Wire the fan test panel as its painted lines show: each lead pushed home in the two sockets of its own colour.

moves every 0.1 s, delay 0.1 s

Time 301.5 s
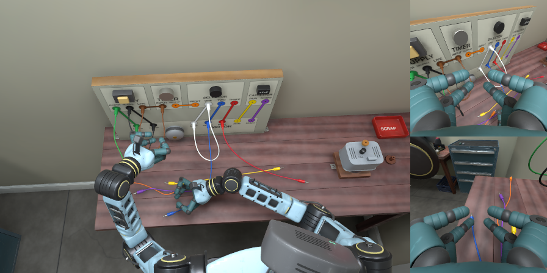C563 R474777328412543478476500597025t519479609i519521610m481517631r481483631e591760307 L465714360541543581589500455025t519520609i519479609m481483631r481517631e451760286

R492520488
R497512494
hold
hold
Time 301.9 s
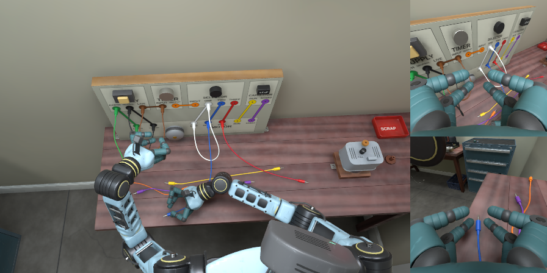C563 R469785323415542467464500593025t519479609i519521610m481517631r481483631e584759306 L465714360541542581589500455025t519520609i519479609m481483631r481517631e451760286

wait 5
R501499500
hold
hold
hold
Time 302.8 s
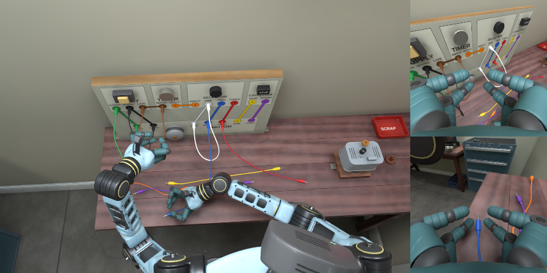C563 R469786323415542467464500593025t519479609i519521610m481517631r481483631e584759306 L465714360541542581589500455025t519520609i519479609m481483631r481517631e451760286

R501506499
R500512498
R500515498
R500515498
